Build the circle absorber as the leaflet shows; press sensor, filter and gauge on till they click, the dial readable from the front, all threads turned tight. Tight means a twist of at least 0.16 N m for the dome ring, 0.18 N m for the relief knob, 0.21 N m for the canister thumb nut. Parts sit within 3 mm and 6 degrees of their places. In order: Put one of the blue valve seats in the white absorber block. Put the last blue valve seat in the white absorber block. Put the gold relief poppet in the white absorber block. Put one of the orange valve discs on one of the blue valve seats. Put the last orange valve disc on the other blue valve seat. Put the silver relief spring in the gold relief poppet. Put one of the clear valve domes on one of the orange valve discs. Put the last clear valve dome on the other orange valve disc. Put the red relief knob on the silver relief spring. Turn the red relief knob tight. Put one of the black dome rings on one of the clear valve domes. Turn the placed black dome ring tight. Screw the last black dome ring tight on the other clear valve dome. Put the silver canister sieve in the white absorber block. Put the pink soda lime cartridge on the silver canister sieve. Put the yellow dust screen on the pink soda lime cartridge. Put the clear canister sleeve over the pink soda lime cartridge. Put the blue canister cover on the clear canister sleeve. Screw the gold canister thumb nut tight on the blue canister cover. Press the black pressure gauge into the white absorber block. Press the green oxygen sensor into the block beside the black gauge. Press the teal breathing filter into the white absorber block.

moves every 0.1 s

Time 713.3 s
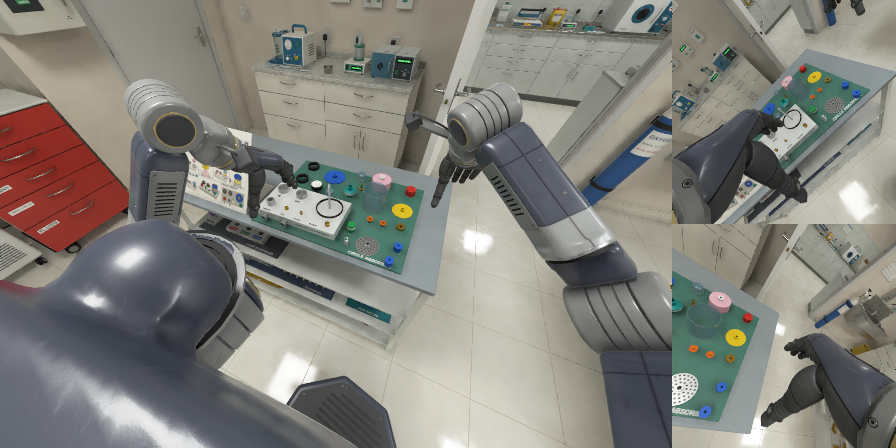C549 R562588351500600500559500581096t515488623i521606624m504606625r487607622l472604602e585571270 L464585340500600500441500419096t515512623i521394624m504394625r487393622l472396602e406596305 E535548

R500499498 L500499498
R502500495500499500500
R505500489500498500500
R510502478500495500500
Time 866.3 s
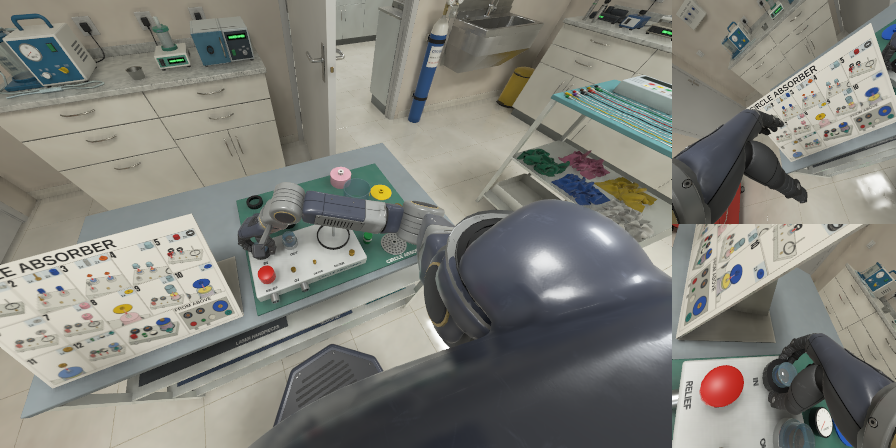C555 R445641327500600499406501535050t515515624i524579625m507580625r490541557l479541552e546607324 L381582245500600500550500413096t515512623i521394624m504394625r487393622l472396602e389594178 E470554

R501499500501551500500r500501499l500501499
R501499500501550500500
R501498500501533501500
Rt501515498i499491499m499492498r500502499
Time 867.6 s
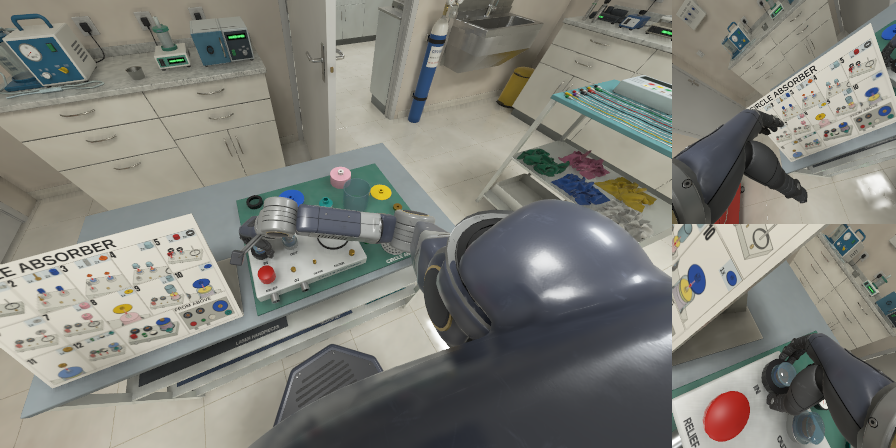C555 R445641327501600500412500548056t516511625i524582626m506582625r490543556l478542551e542611321 L381582245500600500550500413096t515512623i521394624m504394625r487393622l472396602e388594178 E470554

R502499499500450500500t500498500r500500501
R501500500500452500500t499499500r500499502l500499501
R501500500499452501500r500497503l501497503
R500499500499451501500r500498503
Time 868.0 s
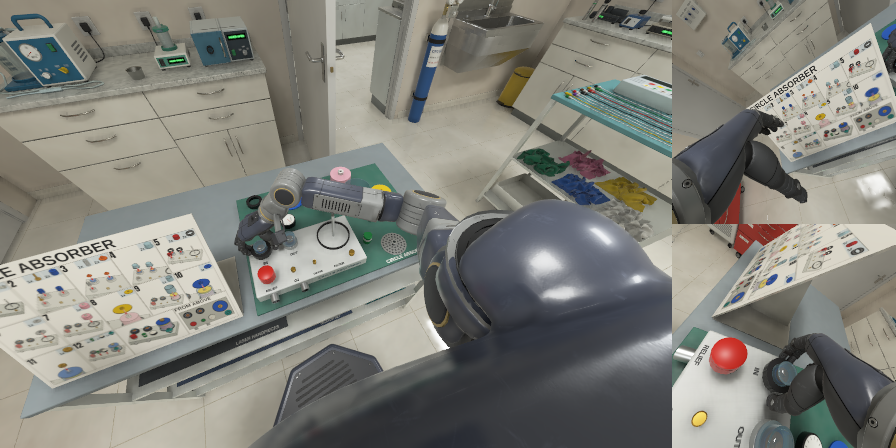C555 R445641328501600500403501477059t516510625i524584626m506584625r490541558l479539553e546602327 L381582245500600500550500413096t515512623i521394624m504394625r487393622l472396602e388594178 E470554

R500499499500450501500r500498503l500499504
R501499499500449501500r500500502e466482512
R501499499499447500500r500500502l500500503
R500499499500446500500r500500502l501501503
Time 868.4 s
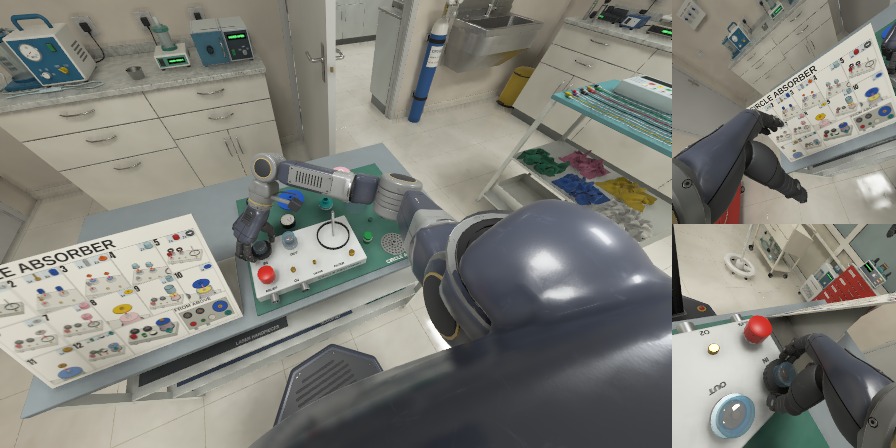C555 R445641327500600500447500415059t515510625i524583626m506584626r490540562l478539557e532594332 L381582245500600500550500413096t515512623i521394624m504394625r487393622l472396602e388594178 E470554

R500499499500445501500r500500502l501500502e444476501
R501499500500445500500r500500502l500500502
R501499500500445500500r500500502
R502500499500452500500t500505500i500495500m501495500r500500503l500500501
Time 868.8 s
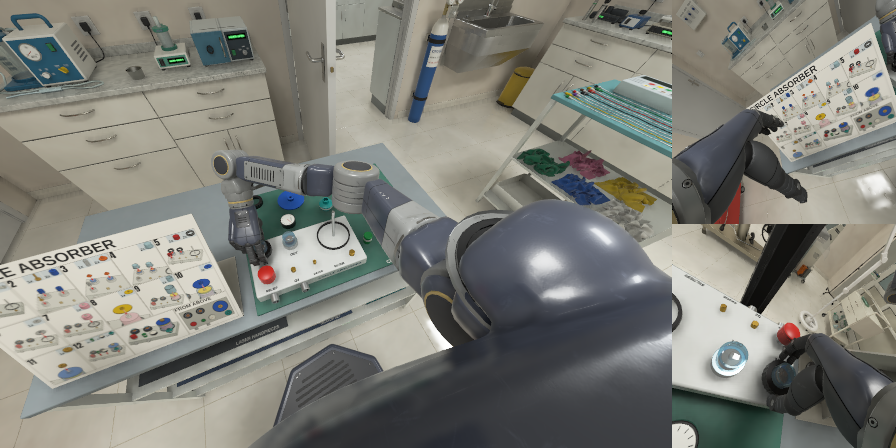C555 R445641327500600500517500401059t515510625i524583626m506584626r490540564l478539559e508584330 L381582245500600500550500413096t515512623i521394624m504394625r487393622l472396602e389594178 E470554

R502501500501472500500
R502501501501498500500i500496500m500495500e497496500
R503501500501526500500i500499500m500499500e522506510
R502501500500538500500t500509499i499496500m500497499r500501498l501500498
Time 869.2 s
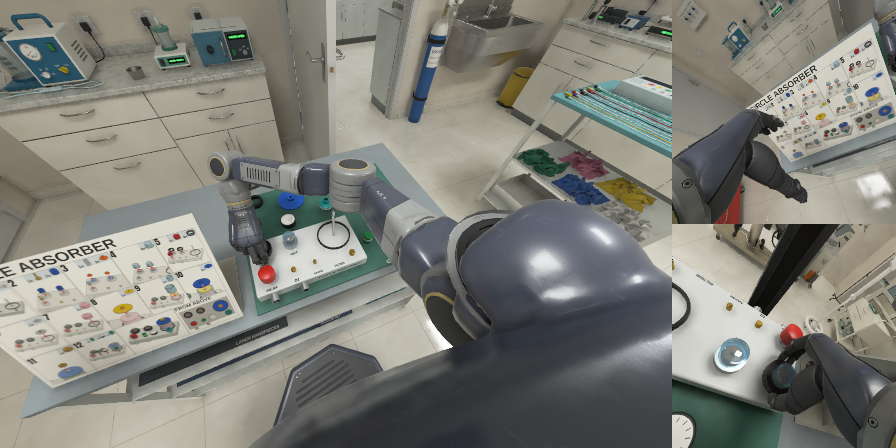C555 R445641327500600501516501401052t515513625i524580626m506580626r490540566l479539559e506583330 L381582245500600500550500413096t515512623i521394624m504394625r487393622l472396602e389594178 E470554

R502500500499526500500t501516498i499493499m500493498r500500497
R501500500t502516498i499492499m499492498l501500497
Rt502518498i499490499m499489498r500500497
Rr500500497l501500497
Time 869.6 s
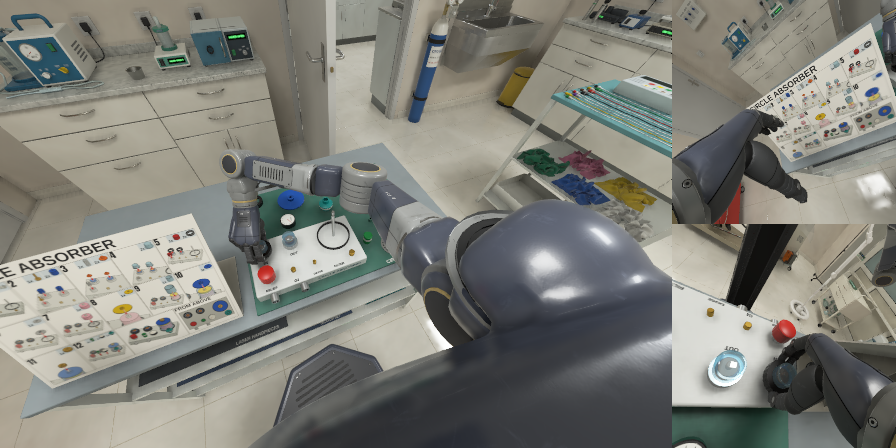C555 R445641327500600500502500400049t516515625i524578626m506579625r491540562l479539556e512586332 L381582245500600500550500413096t515512623i521394624m504394625r487393622l472396602e389594178 E470554

R501500500500502501500t502523496i499488498m500487497r500500497
R501500500500508501500t502530493i498485497m500484496r500500497l500500498
R501500500500515500500i498484497r499500497l500500498
R501500500500522500500t502531492i498484497m500483496l500501498
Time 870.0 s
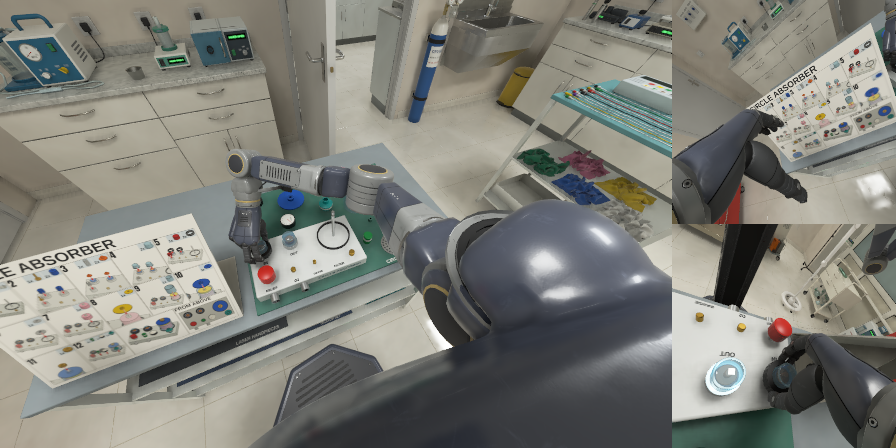C555 R445641327500600500486500401048t516515625i524578625m506579625r490540559l479539553e516588332 L381582245500600500550500413096t515512623i521394624m504394625r487393622l472396602e389594178 E470554

R501500500500527500500r500501498e528510503
R501500500500529500500
R501500500500528501500l500501499
R501500500500528501500t501531492r499501499
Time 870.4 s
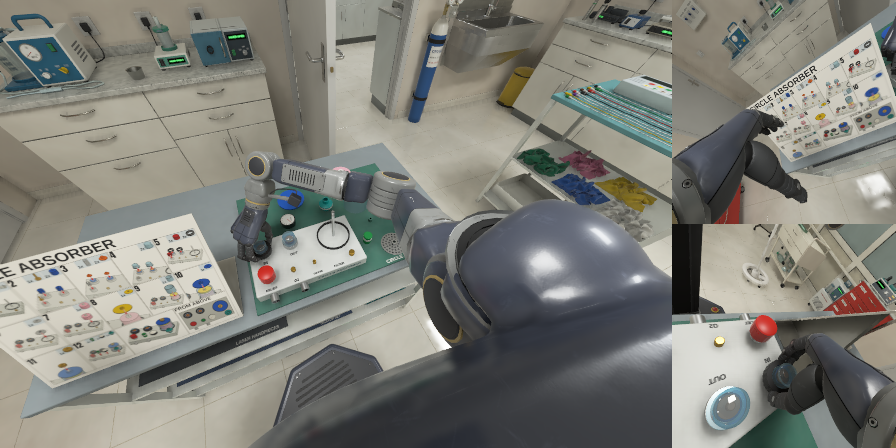C555 R445641327500600500450500413048t516515624i524578625m506579625r491541557l479540552e528593333 L381582245500600500550500413096t515512623i521394624m504394625r487393622l472396602e388594178 E470554

R501500500500529500500e527509498
R501500500500529500500
R501500501500528500500m499483495r500502499l500501499
R501500501500528500500
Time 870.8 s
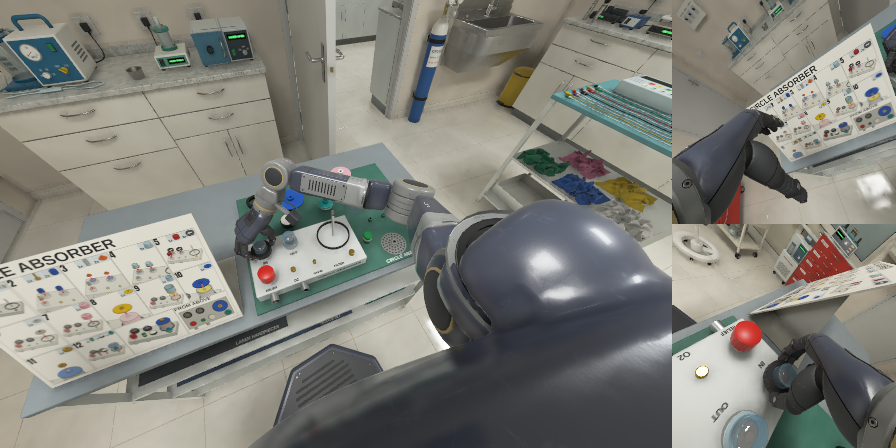C555 R445641327500600500416500446048t513515624i524578625m507579626r490542556l478542551e539597331 L381582245500600500550500413096t515512623i521394624m504394625r487393622l472396602e388594178 E470554

R501500501500529500500
R501500502500530500500t506531492m499482495e517504495
R501500502500529500500
R501500503501530500500t512531493m498481495
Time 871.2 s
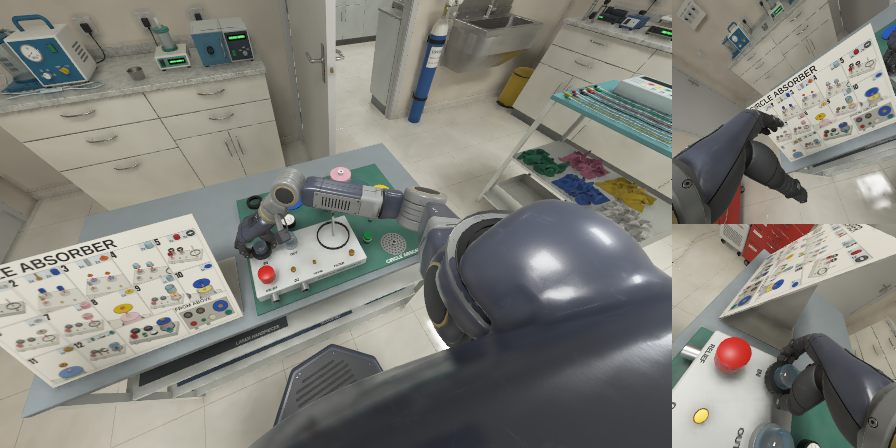C555 R444642327499600500401499485047t507516624i526577625m507579625r490543556l478542551e546600329 L381583245500600500550500413096t515512623i521394624m504394625r487393622l472396602e388594179 E470554

R501500501500491500500t516531493
hold
hold
Rt509532492i497483497m500485496
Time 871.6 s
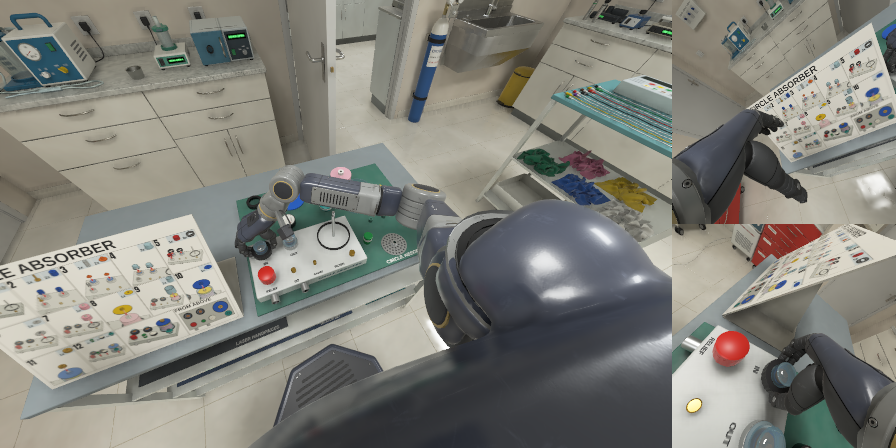C555 R445641327499600500404499472048t514515624i524578625m505577625r490543556l478542551e546599329 L381583245501600500550500413096t515512623i521394624m504394625r487393622l472396602e389594178 E470554

R503500495
R502499499500500500500
hold
hold
hold
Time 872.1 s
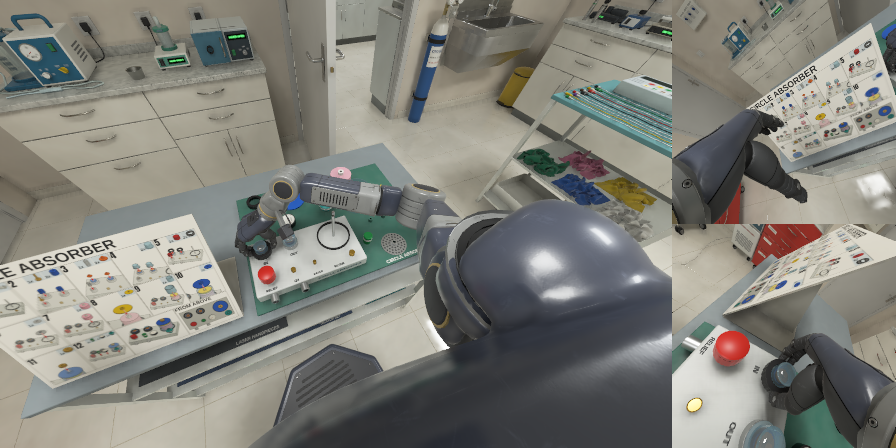C555 R444641328499600500404499472048t514515624i523579625m505577625r490543556l478542551e546599329 L381583245500600500550500413096t515512623i521394624m504394625r487393622l472396602e389594178 E470554

R501499499500500500500
hold
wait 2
R501499499500500500500
hold
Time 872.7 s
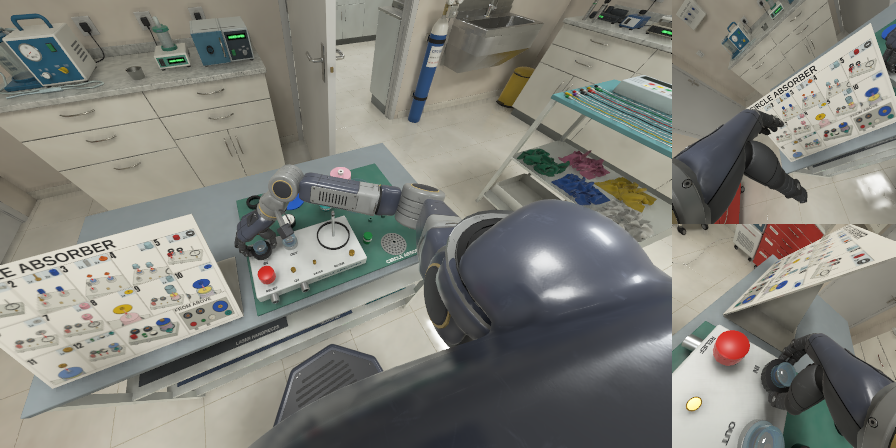C555 R444641328499600500404500471048t515515624i523578625m505577625r490543556l478542551e545599329 L381583245500600500550500413096t515512623i521394624m504394625r487393622l472396602e389594178 E470554

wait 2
Rt507528494i498485497m501488496
Rt503512499i499494500m500495499
Rt500499500i500501500m500501500
Rt500498500i500502500m500502500
Rt501498500i500503500m500503500
Rt501497500i500504500m500504500
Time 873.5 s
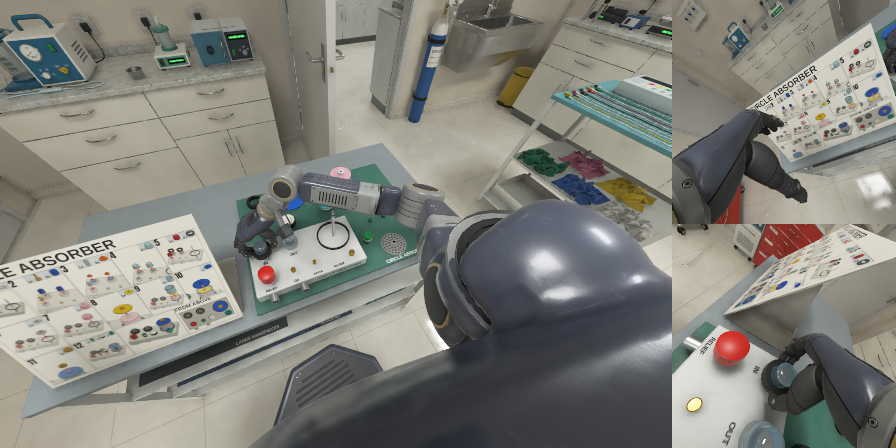C555 R444641328499600500404499471054t515512625i524581626m505580626r490543556l478542551e545599330 L381583245500600500550500413096t515512623i521394624m504394625r487393622l472396602e389594178 E470554

R501500500t501496500r500499504l500499503
Rt500498500i500501500m501502500
Rt500501500i500499500r500498507l501498506
Rl500499503
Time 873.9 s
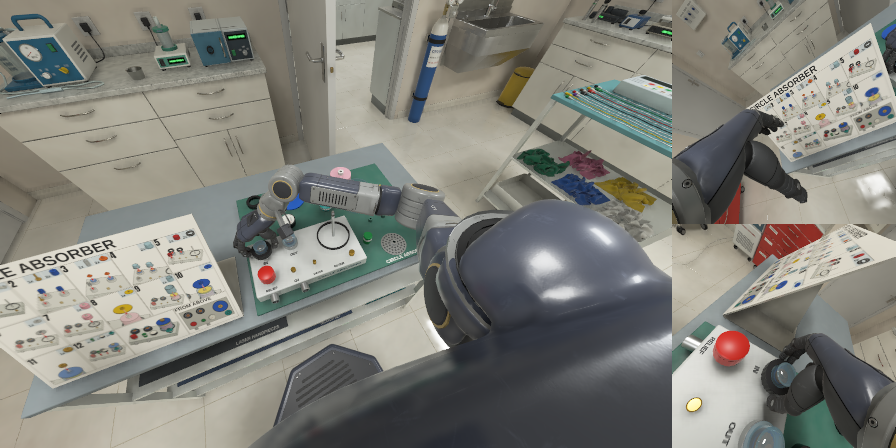C555 R444641328499600500404499471058t515510625i524583626m506583626r490541562l478540555e545599329 L381583245500600500550500413096t515512623i521394624m504394625r487393622l472396602e389594178 E470554

Rr500501503
Rr500500502l500500502
Rr500500502
Rt500499500i500501500r500499502
R503500497l501500501
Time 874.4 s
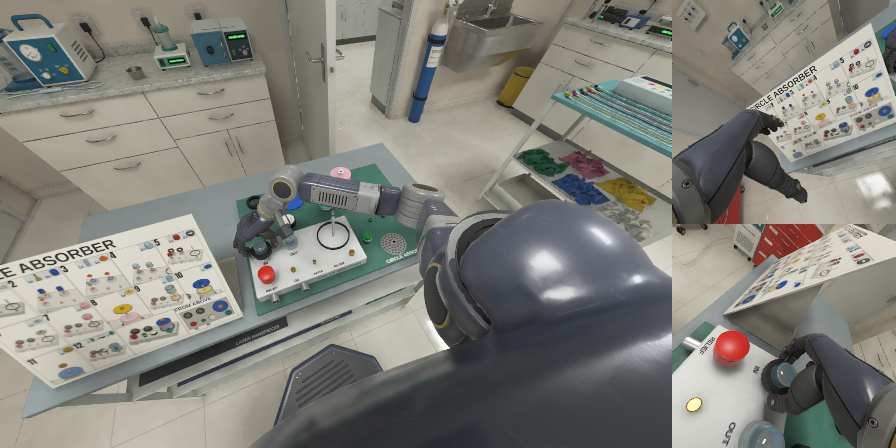C555 R444641328499600500404499471058t515510625i524583626m506583626r490541565l478540558e545599329 L381583245500600500550500413096t515512623i521394624m504394625r487393622l472396602e389594178 E470554

R504500494499499500500l501500501
R503500495499485500500
R502500498500465500500l500499501
R501499500501454500500
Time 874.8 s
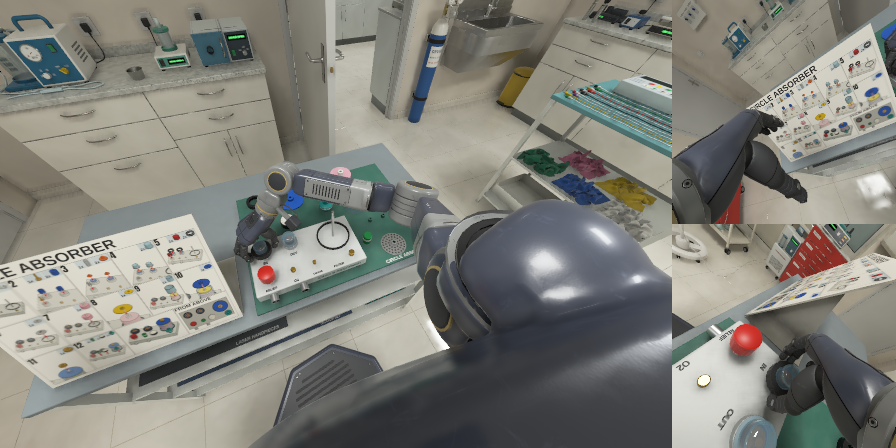C555 R445642326500600499419500441058t515510625i524584626m506583626r490540566l479539559e541598331 L381582245500600500550500413096t515512623i521394624m504394625r487393622l472396602e388594178 E470554

R500498500500455501500t500501500i500499500
R500499499500486501500t500505500i500498500m500497500e488494503
R501500499500525500500t500501500i500499500m500499500
R503499499500530500500
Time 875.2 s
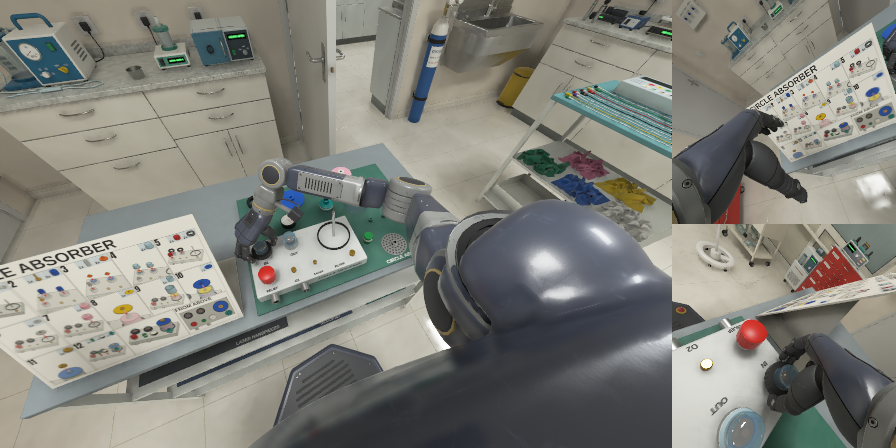C555 R445642326500600499422499438056t515511625i524582626m506581626r490540566l479539559e538596332 L381583245501600500550500413096t515512623i521394624m504394625r487393622l472396602e389594178 E470554

R502498499500514501500t500501500
R500499500
hold
hold
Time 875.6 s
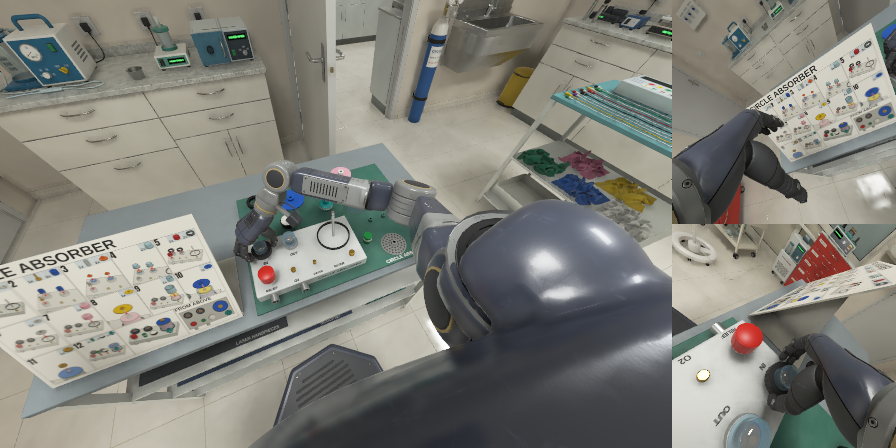C555 R445642326499600499418499443056t515511625i524582626m506582626r490540566l479539559e540597331 L381583245500600500550500413096t515512623i521394624m504394625r487393622l472396602e389594178 E470554

hold
hold
R502500499500500500500
R502500500
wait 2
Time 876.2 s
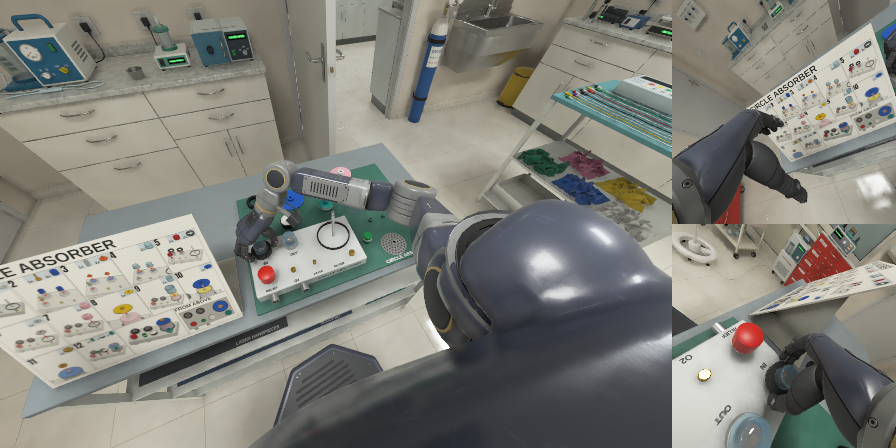C555 R445642326500600499418499443056t515511625i524582626m506582626r490540566l479539559e540597331 L381583245500600500550500413096t515512623i521394624m504394625r487393622l472396602e389594178 E470554

hold
R501499499500507500500t500505500i500495500m500495500e505498501
R501499499500514500500
R501499499500520500500i500495500m500499500
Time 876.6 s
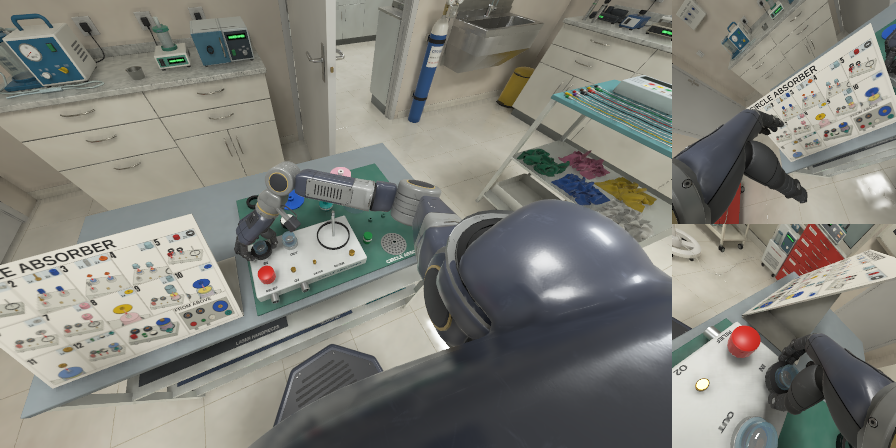C555 R445641326500600499411499455051t514514625i524578626m506581626r490540566l479539559e543597331 L381583245500600500550500413096t515512623i521394624m504394625r487393622l472396602e389594178 E470554

R501500500500525500500t501499500i500494500
R502500500500527500500t502510499i500495499m500493498r500500499l500500499
R502500501500527500500t502522496i499491498m500486496r500500497l501501498
R502500502500527500500t502530493i498486497m499482495l501501497
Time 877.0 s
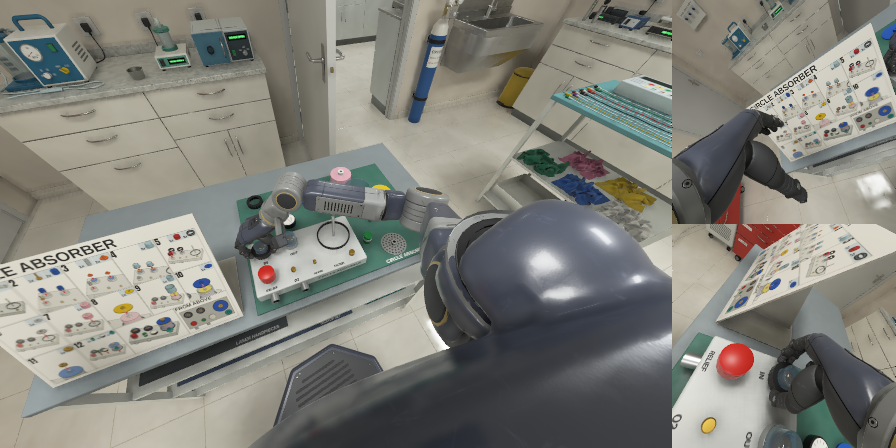C555 R445642325500600499400500492046t513517624i525574625m507582626r490540564l479539558e548600329 L381583245500600500550500413096t515512623i521394624m504394625r487393622l472396602e389594179 E470554

R502499504501527500500t503527493r500500497e503505496
R502499506501521500500t507526494m498481495r500500497l500500498e501503498
R501500501500497500500t511526494i497490498m498480495r500500497l500500498
Rt507528493i497487497m498476494r500500497l500500498
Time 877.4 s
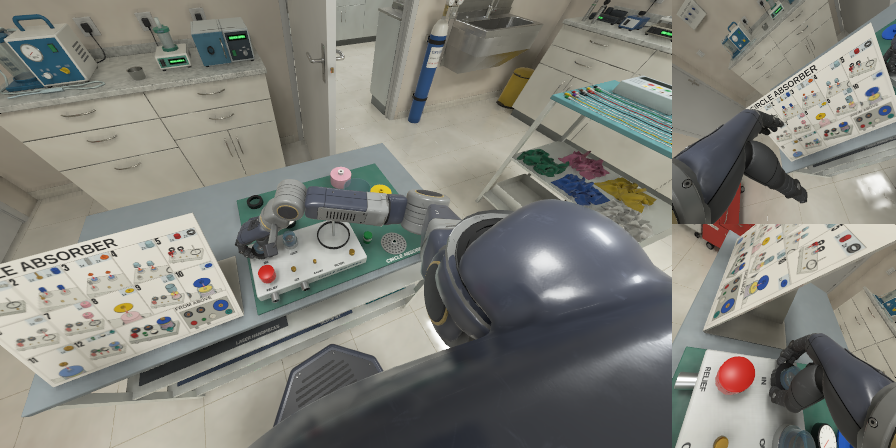C555 R445642324499600498400500506040t517522624i525571625m506581625r490540561l479540555e549601328 L381582246500600500550500413096t515512623i521394624m504394625r487393622l472396602e389594179 E470554

Rt502526493m499476494r500500497l500501498
hold
Rt499526492r500501498l500501498
R501499500500500500500t498524493i498490498m500481495l500501498
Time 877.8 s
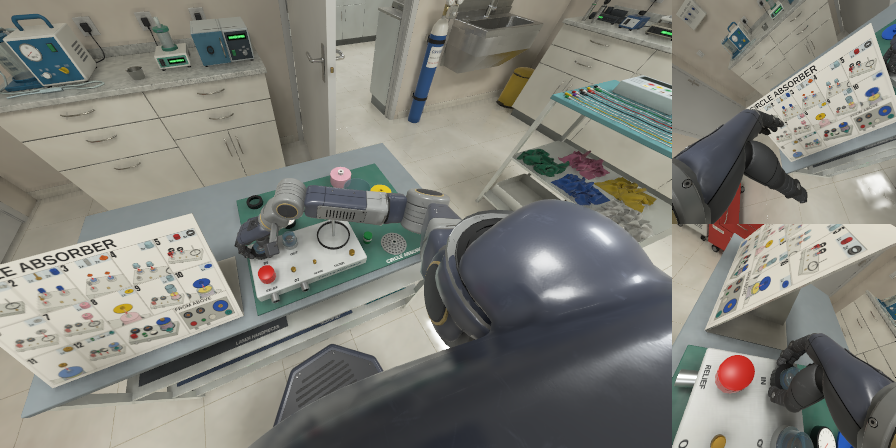C555 R445641324499600498400499503039t518521624i524569625m506580626r490541558l478541552e548601328 L381582245500600500550500413096t515512623i521394624m504394625r487393622l472396602e389594179 E470554

hold
Rt499525493i498492498m500481495r499501499l500501499
R502500501
R501499500500500500500
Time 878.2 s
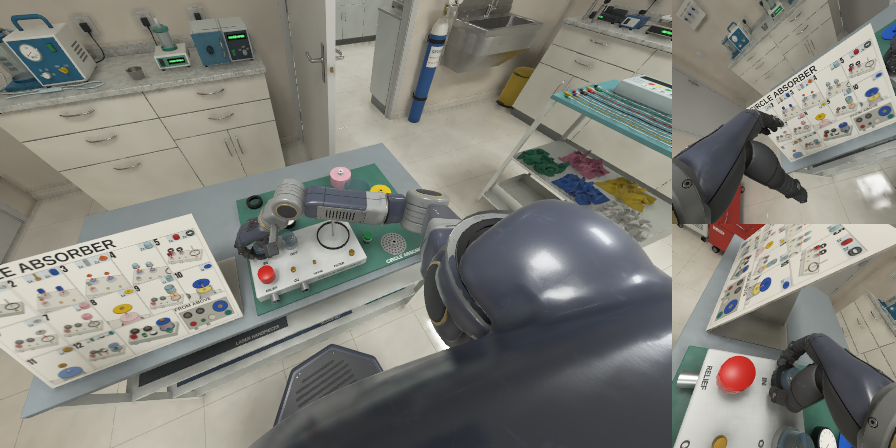C555 R444641323499600498400499503038t517521624i523568625m506579626r490542557l478542551e548601328 L381582245500600500550500413096t515512623i521394624m504394625r487393622l472396602e388594178 E470554

R501499500t499525493i499492498r500501499
Rm499480494
hold
Rt498523493i500496499m499482495
Rt498512497i500498499m500491498
Rt500499500i500501500m501500500
Rt500498500i500502500m500501500
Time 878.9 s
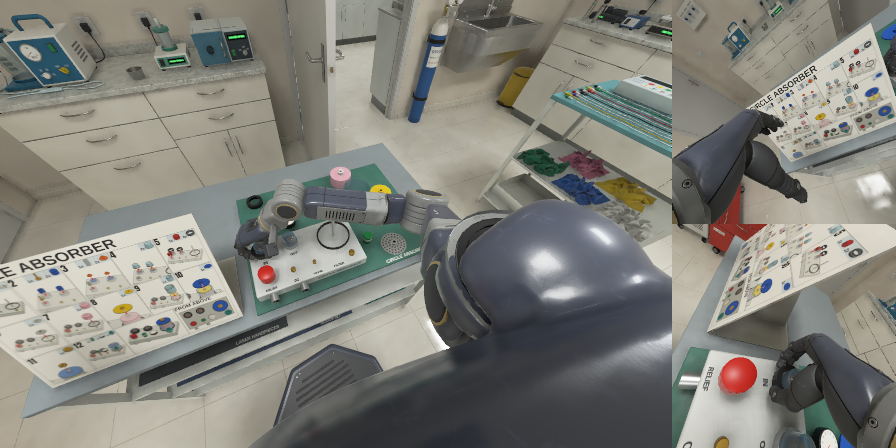C555 R444641323499600497400499503036t517522624i524566624m506579626r490543556l478542551e548601328 L381582245500600500550500413096t515512623i521394624m504394625r487393622l472396602e388594178 E470554

Rt500498500i500503500m500502500
Rt499497500i500504500m500503500
Rt499492500i500512501m500508500r500499502l500499501
Rt498490500i499515501r500497503l501498505
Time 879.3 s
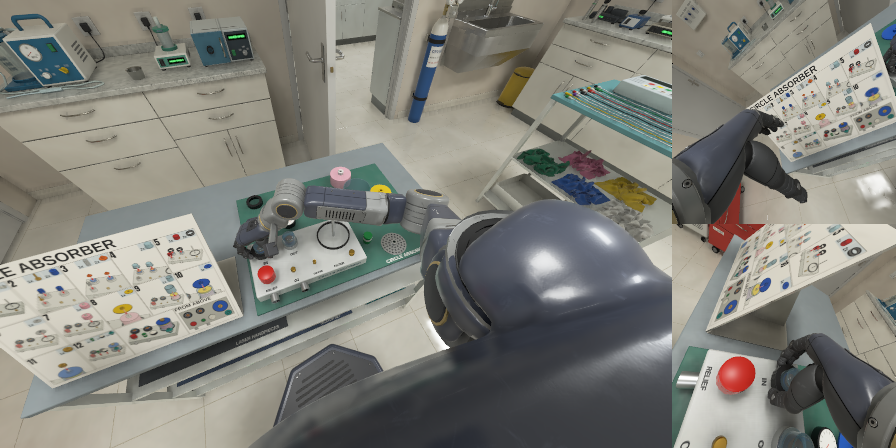C555 R444641323499600498400499503046t517517624i524572624m507583626r490542556l478542551e548601328 L381582245500600500550500413096t515512623i521394624m504394625r487393622l472396602e388594178 E470554

Rt498493500i500512501m500503499r500498506l500499503
Rt498498500i500504500m500497499r500499504l501499505
Rm500495500l501499504
Ri500499500r500500502
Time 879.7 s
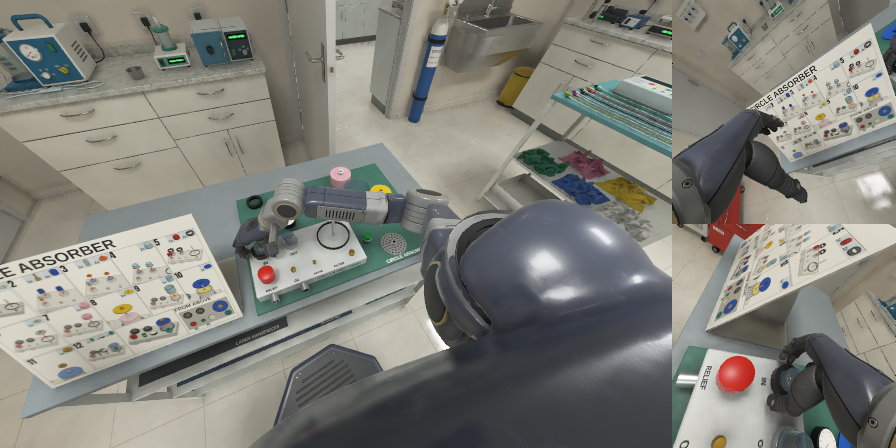C555 R444641323499600498400499503058t515511624i524583625m507585625r490540562l478540556e548601328 L381582245500600500550500413096t515512623i521394624m504394625r487393622l472396602e388594178 E470554

Rr500500502l500500502
Rr500500502l500500501
Rr500500502
Rr500500502
R502500502500498500500t500498500i500502500m500502500l500500501
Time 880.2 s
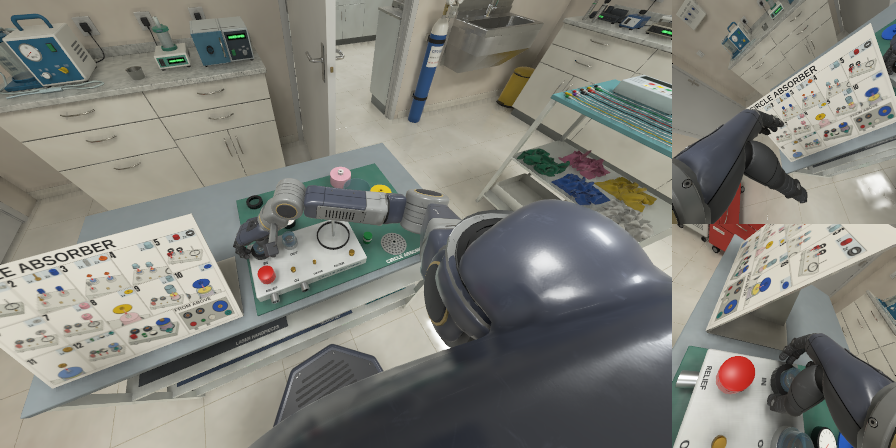C555 R444641323499600498400499502057t515511624i524582625m507582626r490540565l479539559e548601328 L381582245500600500550500413096t515512623i521394624m504394625r487393622l472396602e388594178 E470554

R503500507501495500500
R503500511501491500500
R502500512500488500500
R501500509500480500500t500501500i500499500m500499500
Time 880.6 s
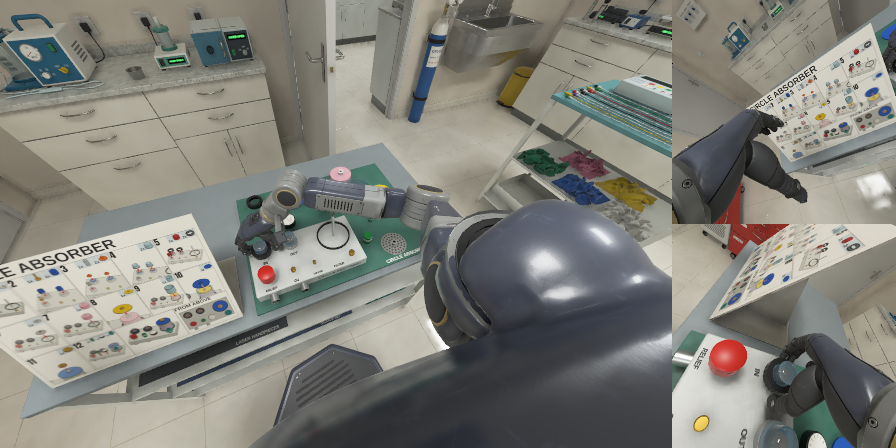C555 R445642328500600498401500486060t515509624i524584625m507584626r490540566l478539560e548599329 L381582245500600500550500413096t515512623i521394624m504394625r487393622l472396602e388594178 E470554

R502500504500468501500
R501499500500460501500
R501499499501457501500
R502499499500456501500i500497500e465485508
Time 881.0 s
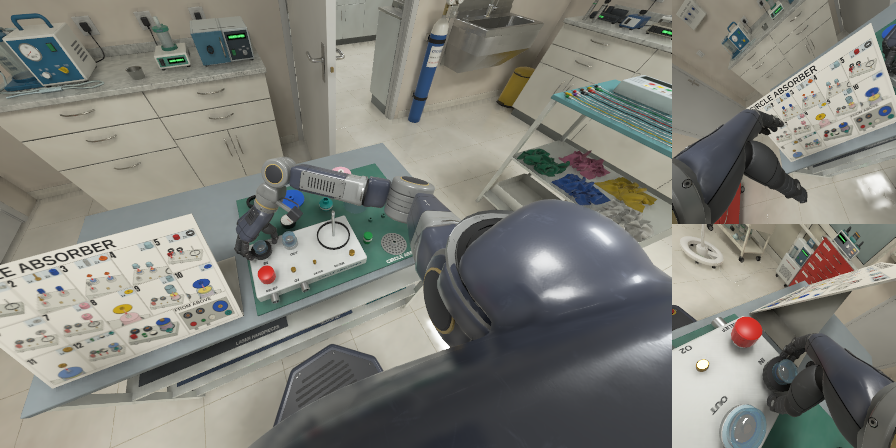C555 R445642328500600498426499433059t515510624i524585625m506584626r490540566l478539560e539596332 L381582245500600500550500413096t515512623i521394624m504394625r487393622l472396602e389594178 E470554

R502499500500456501500
R501499500501457501500i500497500
R502500500501457501500m500498499
R502500500500478501500t500504500i500498500l501500499
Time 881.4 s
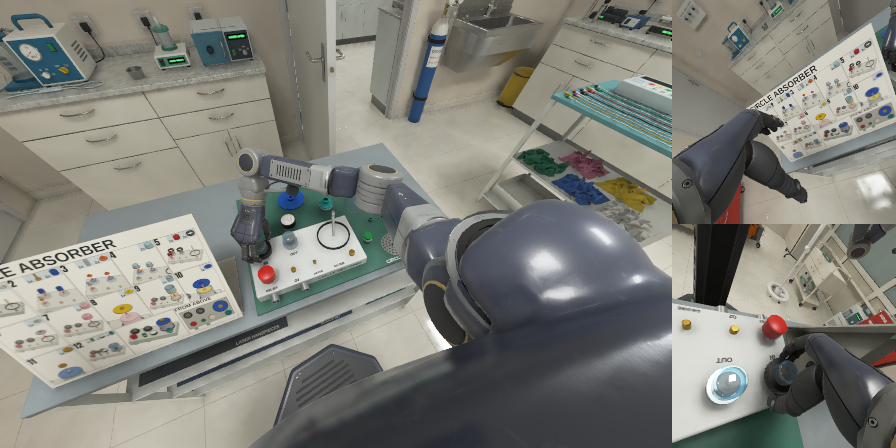C555 R445641328499600498478498402059t515510624i524584625m506584625r490540566l478539560e521589333 L381582245500600500550500413096t515512623i521394624m504394625r487393622l472396602e389594178 E470554

R502500500500517500500t500510500i500496500m500496499r500501498l501500498e517504502
R503499500500532499500t500500501i500499500m500498500r500500501l500499500
R503499500500520500500t500497500i500499500r500500501
Ri500499500l500500501
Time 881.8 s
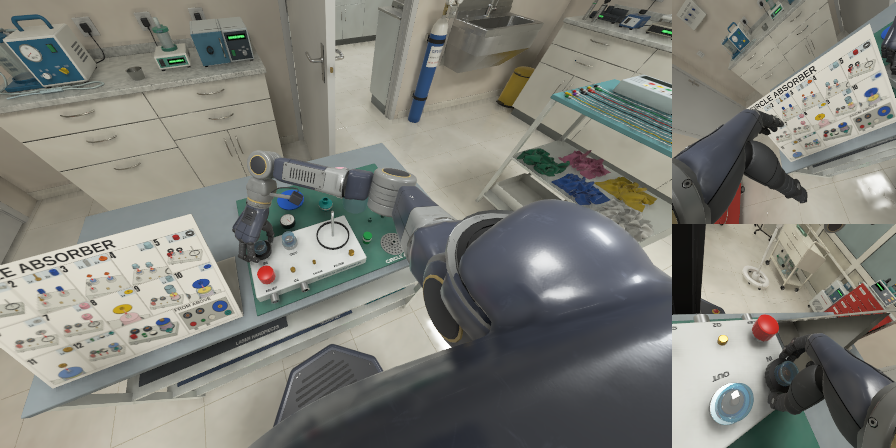C555 R445642328500600498451498413057t515512625i524583625m506585625r490540566l478539560e528591334 L381582245500600500550500413096t515512623i521394624m504394625r487393622l472396602e388594178 E470554

Rm500496500
Ri499498500
R499499500500502500500t500505500i499497500m500498500
R498499499500506500500t501513499i499493500m500495499r500500498l500500498
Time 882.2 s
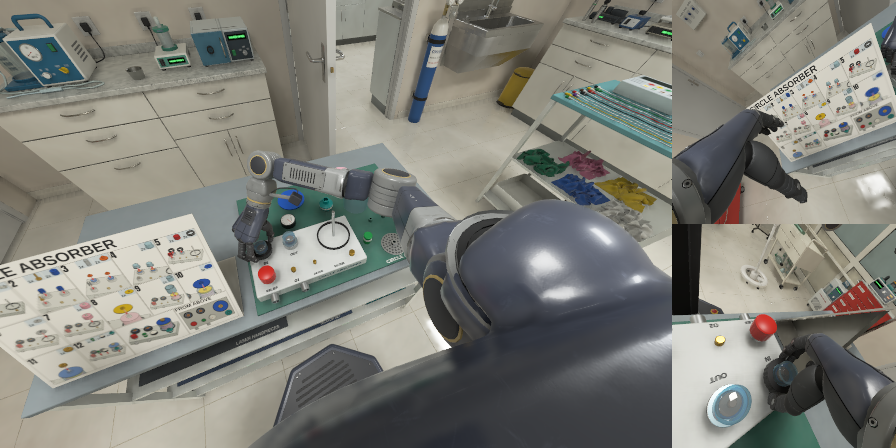C555 R445642328500600498449498414054t515514624i524582625m507583625r490540566l479539560e529591333 L381583245501600500550500413096t515512623i521394624m504394625r487393622l472396602e389594178 E470554

R498499499500511501500t501520497i499490499m499491498r500500497l501500497
R499499499500514501500t502527494i499486498m499487497r500500497
R499499499500518500500t503528493i498486498r500500497l501501497e516503500
R499499499500522500500t505530493i497483498m500486497r500500497
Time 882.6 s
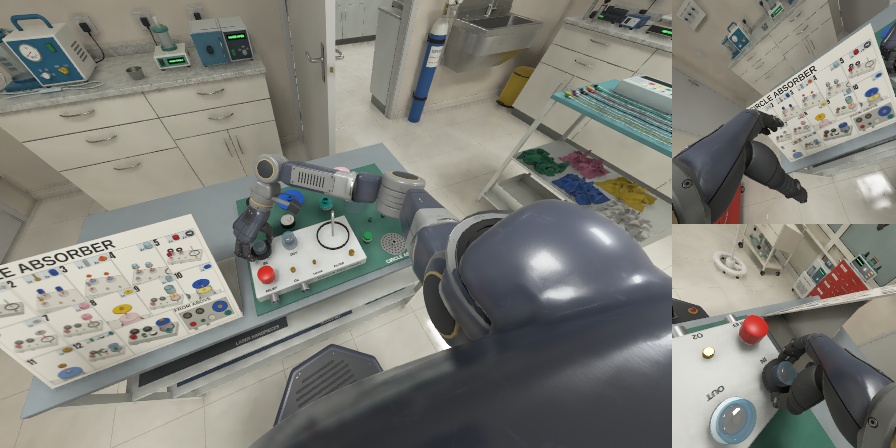C555 R444642328500600498430499428048t511517624i525580625m506580625r490540562l479540556e533593333 L381582245500600500550500413096t515512623i521394624m504394625r487393622l472396602e388594178 E470554

R500499499500524500500t507530493r500500497l500500498
R500499499500524500500t509530493r500500497l500500498
R501499499500524500500t513531492l500500498
R501499499500525500500t516531492r500501497l500501498
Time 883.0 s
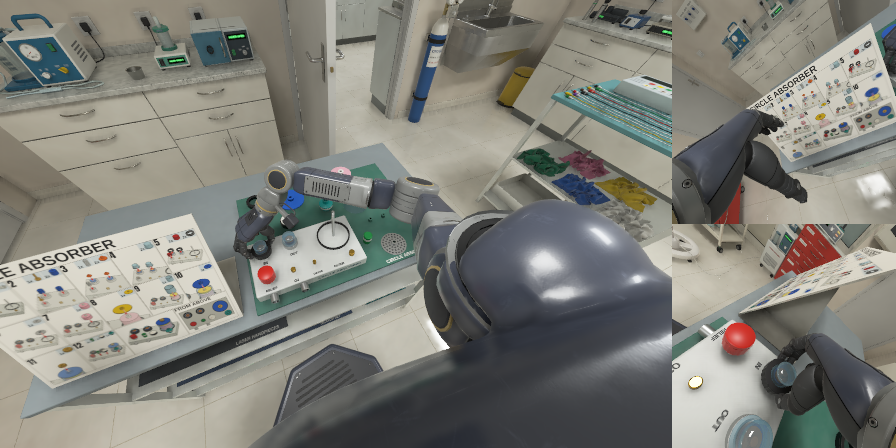C555 R444641328499600498410499456046t504518623i526579626m507578625r490540559l479540553e542596331 L381582245500600500550500413096t515512623i521394624m504394625r487393622l472396602e389594178 E470554

R501499499500499500500t519530492i496485497l500501498
Rt520529493i496483497
Rm500491498r499501499l500501499
hold
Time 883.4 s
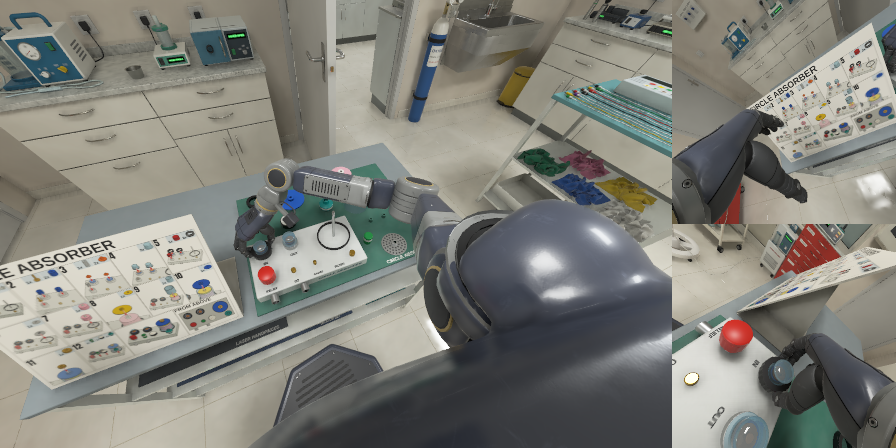C555 R444641328499600499413499452045t510518624i524580626m506576624r490541557l478541551e542596331 L381582245500600500550500413096t515512623i521394624m504394625r487393622l472396602e389594177 E470554

hold
R502499499500500500500t516529492r500502499
hold
hold
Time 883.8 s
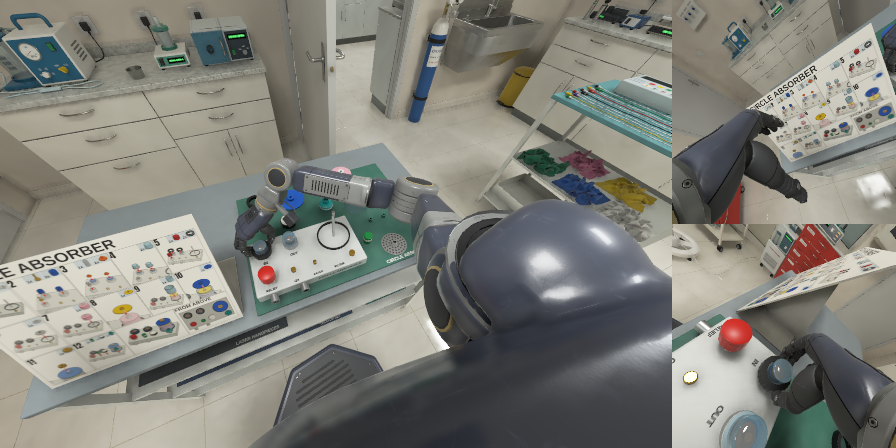C555 R444641329499600499413499452044t512519624i524580626m506576624r490543556l478542551e541596331 L381582245500600500550500413096t515512623i521394624m504394625r487393622l472396602e389594178 E470554

R502499497
hold
R502499499500500500500t515529491i497481496m499493498
hold
R502499498
